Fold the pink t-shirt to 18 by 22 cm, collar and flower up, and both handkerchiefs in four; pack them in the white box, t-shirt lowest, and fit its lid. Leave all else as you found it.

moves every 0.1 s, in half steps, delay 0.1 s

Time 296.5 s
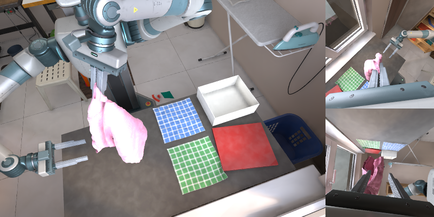C558 R408688320591521536464494593065e281663346 L444614332468591473412482544003e520585407

R524492489501474497500 L495498519498528501500
R523492487501472497500 L496498521500530500500
R521492488501474497500 L496498521500528500500e501512490
R516494491501482497500
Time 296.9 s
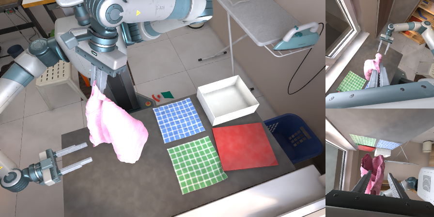C558 R412687318585519549451495587061e290665340 L443614335464591478420482557003e521588405

R508494498 L498498508500508500500
hold
hold
hold
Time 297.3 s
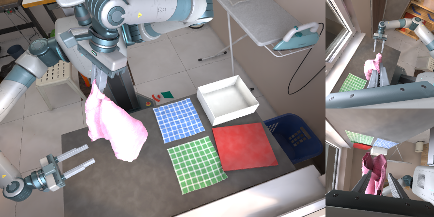C558 R414686316581517556444495583061e297666337 L442614336462591481425482564003e521588405

hold
hold
R501500502 L504500502
R503500501
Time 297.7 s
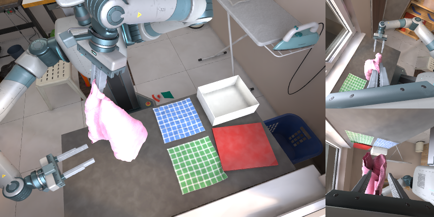C558 R414686316581517556444495583061e297666337 L442614336462591481425482563003e521588405

hold
hold
L501498502
hold
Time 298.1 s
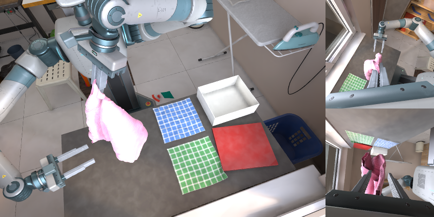C558 R414687316581517556444495583061e297666337 L443614336462591481425482563003e521588405

hold
hold
hold
hold
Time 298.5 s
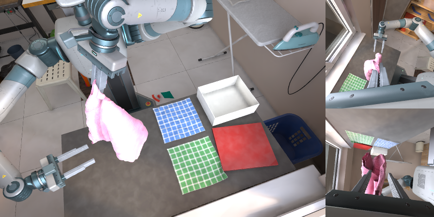C558 R414687316581517556444495583061e297666337 L443614336462591481425482563003e521588405

hold
hold
hold
hold
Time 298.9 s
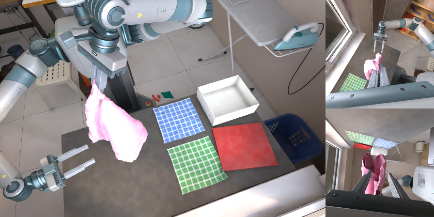C558 R414687316581517556444495583061e297666337 L443614336462591481425482563003e521588405

hold
hold
hold
hold
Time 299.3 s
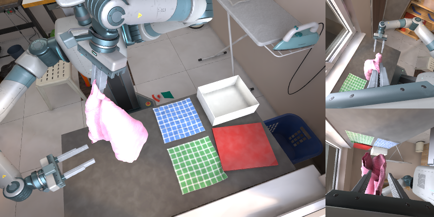C558 R414687316581517556444495583061e297666337 L443614336462591481425482563003e521588405

hold
R513500518500498500497
R524500535502494499500
R536500547502492496500
R538500547502492496496
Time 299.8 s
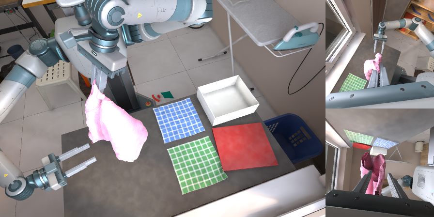C558 R415687319580517557443495582058e298666336 L442614336462591481425482563003e521588405

R538500547502492496500
R536500547501494497500
R535500542
R534500536500498500500e518502492
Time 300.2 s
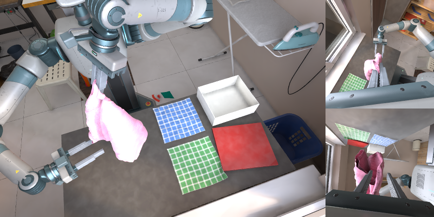C558 R423687327578514561439495579054e301669335 L443614336462591481425482563003e521588405

R536502530e520498491
R535502529
R536502530
R536502530
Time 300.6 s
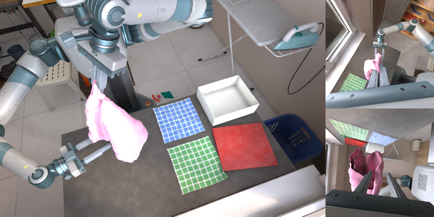C558 R428688332577514562438495578054e304669334 L443614336462591481425482563003e521588405

R534504531
R532502528
R523502519
hold
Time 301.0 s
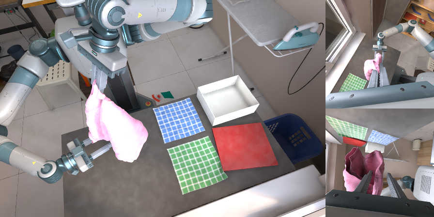C558 R435689338577514562438495578054e307670333 L443614336462591481425482563003e521588405

hold
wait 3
R499496503
hold
hold
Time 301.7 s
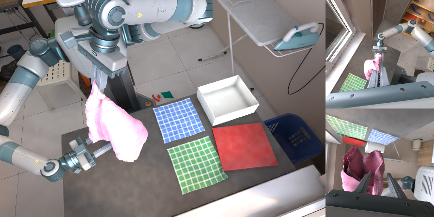C558 R436689338577514562438495578054e307670333 L443614336462591481425482563003e521588405

R499498503
hold
hold
R499498503500500500487
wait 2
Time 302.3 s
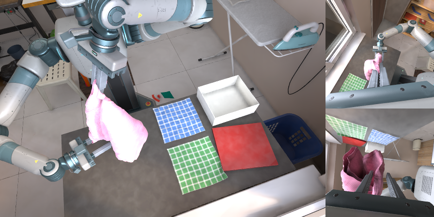C558 R436689338577514562438495578041e307670333 L443614336462591481425482563003e521588405

hold
R501498502500500500486
hold
hold
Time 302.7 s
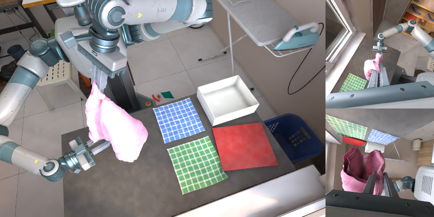C558 R436688338577514562438495578027e307670333 L443614336462591481425482563003e521588405

hold
R499498503500500500490
R499498503500500500490
R499498503500500500497
hold
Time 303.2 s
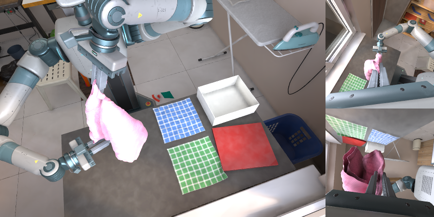C558 R436688338577514562438495578017e307670333 L443614336462591481425482563003e521588405

hold
hold
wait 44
R501500502500500500493
R501500502500500500493
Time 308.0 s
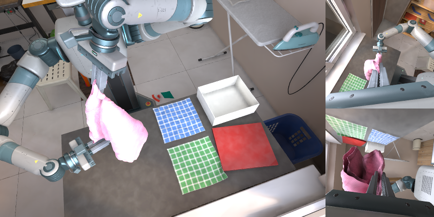C558 R436688338577514562438495578013e307670333 L443614336462591481425482563003e521588405

R502498503500500500495
hold
R499498503
R499498503
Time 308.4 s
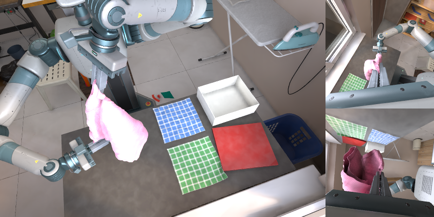C558 R436689338577514562438495578003e307670333 L443614336462591481425482563003e521588405

hold
hold
hold
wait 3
R488494495495502507500 L503504501503488505500
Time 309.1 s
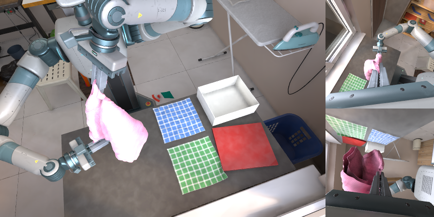C558 R436689338577514562438495578003e307670333 L443614336462591481425482563003e521588405

R475490489491504512500 L507508496508476509500
R465486483489506518500 L510512494511466512500
R465486483489504520500 L510512494511464512500
R464484481489504520500 L511514496512464514500
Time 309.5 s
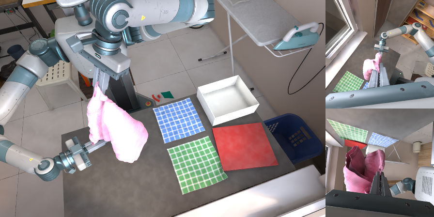C558 R432687336578523559441494580003e302663334 L444616335461590480417475551003e524589406

R464486481489504520500e483442503 L511514496512464514500
R465486483488506519500e478440506 L511514496514464513500
R465486483488506519500e481444506 L510512494514464513500e510504510
R464486481489506520500 L510514494515464514500e512504509
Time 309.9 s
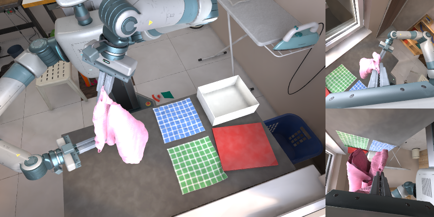C558 R426685333576534555443493582003e299655334 L445618333458588478411466532003e526590407

R464482481489506520500 L509510495513464515500
R465486483489506520500 L510516497513466515500
R465484483489504520500 L511514496513466515500
R465482483489504520500 L511514496515466514500
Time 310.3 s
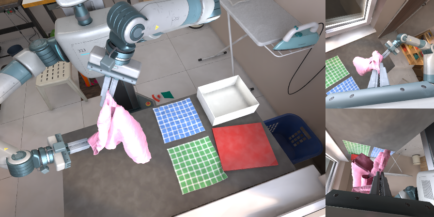C558 R420683329573547549448492585003e295646336 L447621332456586476410456508003e528591410

R467480482489506520500 L510514497515466514500
R468480484489506520500 L510512497515466514500
R471478485488506519500 L510512497515466514500e509502511
R472474484486506520500 L510514497515466514500
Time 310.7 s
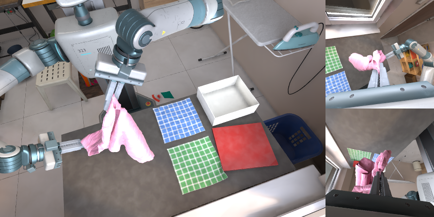C558 R413679325567561543452492587003e293636339 L449624331453584474417448482003e532592412

R475472484484508521500 L511514499515466514500
R475470484484508521500 L511514499516466516500
R479470487484508521500 L512514498518466515500
R479468487484508521500 L511514499518466515500
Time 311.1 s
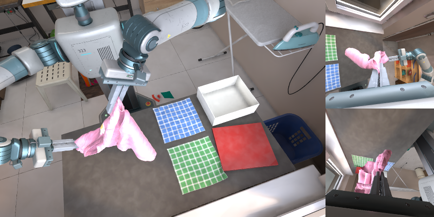C558 R408675322561572534457494590003e292627341 L451627330450582472428443460003e534593415

R481466488481508520500 L508514498518466515500
R481464488481508520500e511444512 L508514498516466516500
R481462488481508520500e514442513 L511512499516468516500
R481462488484508521500 L511512499516468516500
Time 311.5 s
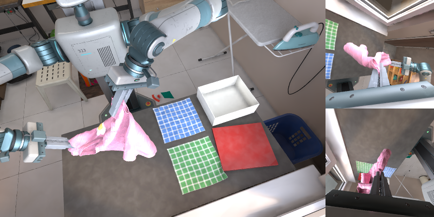C558 R405670319554581524461499592003e293620343 L452630329449581471442443442003e535593416

R482460489484508521500 L511514499519468517500e508500509
R481462488484510521500 L509514500519468517500
R481460488483508519500 L509514500519468517500
R481460488483508519500 L509514500519468517500
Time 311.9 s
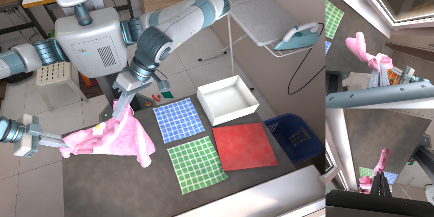C558 R401662316543590511466504594003e296608346 L454633328446578469463445425003e537594419

R481460488481508520500 L509514500519468517500
R481462488482510522500 L509514500519468517500
R481460488484508521500 L510514501519468517500
R480460489483508519500 L508512502519468517500
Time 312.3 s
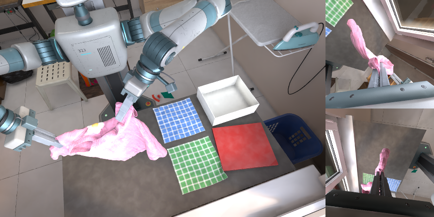C558 R398656314533594501470510595003e298602348 L456636328444577468482451414003e539594421

R480458489483508519500 L508512502519468517500
R480460489481508520500e527454519 L507512501519470517500e506500510
R479458487482508522500e530452520 L508514502520470519500e506500510
R480458489482508522500 L508514502520470519500e507504508
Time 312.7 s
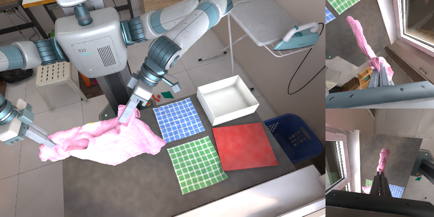C558 R394649311520597488473517595003e303592352 L457638327442574466507463408003e540595424

R480458489483510519500 L508514502520470519500e512514505
R480458489483510519500 L508514502520470519500e514522501
R480460489485508518500 L507512501519472517500e514520501
R486472492489506513500 L505508502513480511500
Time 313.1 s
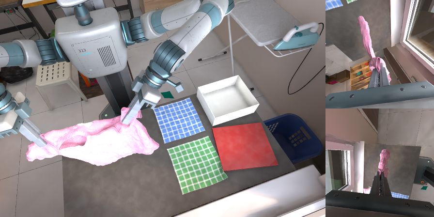C558 R391641309507597478476523594003e308585356 L459641327440572464528477407003e543597425

L501502502506490506500
hold
hold
hold
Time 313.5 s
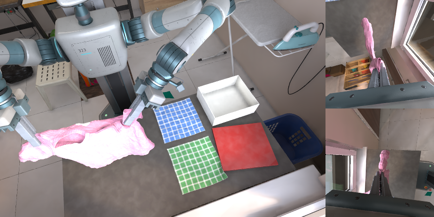C558 R390639308502597474477526594003e309583356 L460642327440571463535482408003e544598426

L499498503
hold
hold
L498496504
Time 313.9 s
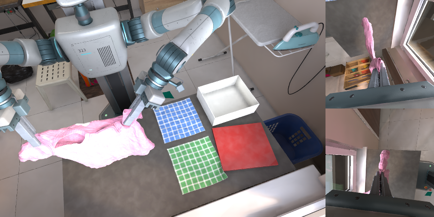C558 R390639308503597474477526594003e309583356 L460642327440571463535481408003e544598426

hold
hold
hold
hold
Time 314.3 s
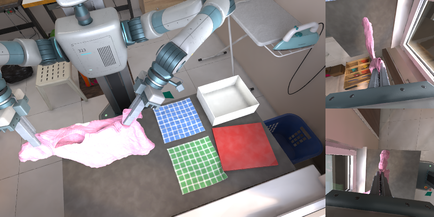C558 R390639308503597474477526594003e309583356 L459642327440571463535481408003e544597426

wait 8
L499500503
Re502498495 Le499496494
Re501492493 Le501490493
R499500503e500484491 Le502484492
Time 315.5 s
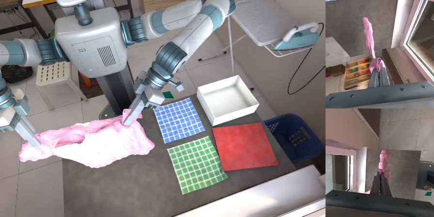C558 R390639308503597474477526594003e309583356 L459642327440571463535481408003e544597426

Re499480489 L499500503e504480491
Re498476488 Le506476490
Re497474486 Le505474488
Re497472486 Le505472488
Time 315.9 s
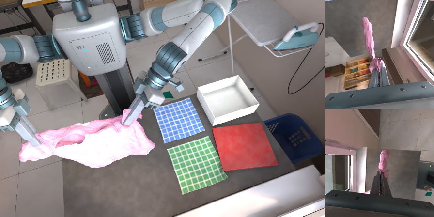C558 R390639308503597474477526594003e308579355 L459642327440571463535481408003e544594425

Re497472486 Le505472488
Re498472485 Le505472488
Re499474487 L499498503e505476488
R498496501e500478488 Le503480489
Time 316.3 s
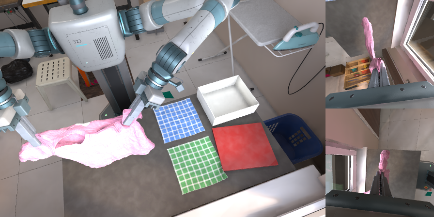C558 R390639308503597474477526594003e307574353 L459642327440571463535481408003e546588424

Re501486490
L499496503
hold
hold
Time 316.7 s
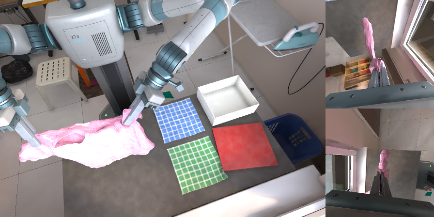C558 R390639308503597474477526594003e307570352 L459642327440571463535481408003e546585423

hold
hold
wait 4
R505502481496498498500 L504508482499500498500
R511508459494498497500 L510518460495500496500
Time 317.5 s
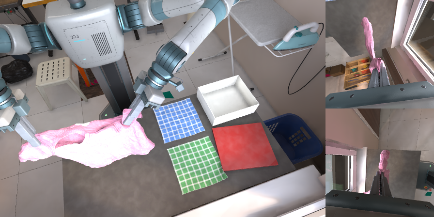C558 R390639308503597474477526594003e307570352 L459642327440571463535481408003e546585423

R516514443491498496500 L516526443494500494500
R517516437489498497500e522514478 L517528437493498495500
R517514440489498497500e523512480 L517526440493498495500
R518510442489498497500e523514480 L516524443493498495500
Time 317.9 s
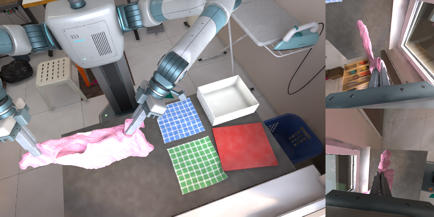C558 R392641299505595471476530592003e309573349 L462646318442571461534478409003e545588418

R518510442491498496500e522518478 L517522444492498493500
R517512440490498494500e522520478 L518522442492498493500
R516514438490498494500 L517524440492498493500
R517514440488498495500 L517526440493498495500
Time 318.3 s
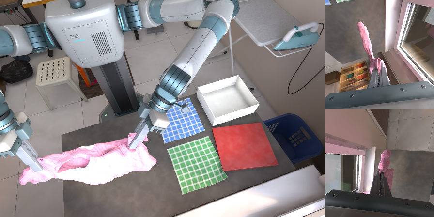C558 R396644286508593465475536590003e314576345 L465651306445571457534472410003e542591409

R518512439489498497500 L517526440493498495500e480526456
R519512441489498497500 L518524442493498495500e478522457
R518512442491498496500 L518524442493500492500
R517514440490498494500 L518524442492498493500
